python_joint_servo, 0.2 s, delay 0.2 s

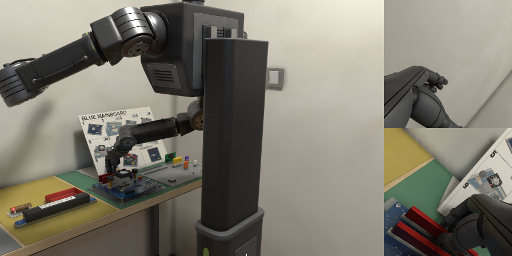R joints 24 9 -54 69 -10 -56 64, 514 -35 848, 2 1 -100, 100 -8 2, 0, tips 12 32 104, 20 44 105, 4 45 104, -8 36 47, -19 35 43. L joints 53 45 -63 89 17 28 134, 581 74 1306, -12 -98 17, -96 7 -28, 81, tips 13 10 103, 18 -89 104, 3 -89 105, -11 -90 102, -24 -88 86. Torso joints 924. Base. Camera -622 763 1330, 64 -74 -21, -75 -66 2
right.servo_j([0.413, 0.148, -0.948, 1.201, -0.171, -0.974, 1.118])
right.gripper.move(0.000)
right.move_thumb(0.012, 0.032, 0.104)
right.move_index(0.020, 0.044, 0.105)
right.move_middle(0.004, 0.045, 0.104)
right.move_ring(-0.008, 0.036, 0.047)
right.move_little(-0.019, 0.035, 0.043)
left.servo_j([0.932, 0.780, -1.096, 1.551, 0.299, 0.490, 2.341])
left.gripper.move(0.081)
left.move_thumb(0.013, 0.010, 0.103)
left.move_index(0.018, -0.089, 0.104)
left.move_middle(0.003, -0.089, 0.105)
left.move_ring(-0.011, -0.090, 0.102)
left.move_little(-0.024, -0.088, 0.086)
torso.move(0.924)
base.move(0.000, 0.000, 0.000)

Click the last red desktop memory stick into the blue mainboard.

right.servo_j([0.412, 0.151, -0.946, 1.210, -0.169, -0.984, 1.112])
right.gripper.move(0.003)
right.move_thumb(0.012, 0.030, 0.104)
right.move_index(0.020, 0.046, 0.105)
right.move_middle(0.004, 0.046, 0.104)
right.move_little(-0.018, 0.035, 0.043)
left.servo_j([0.932, 0.784, -1.093, 1.560, 0.301, 0.485, 2.340])
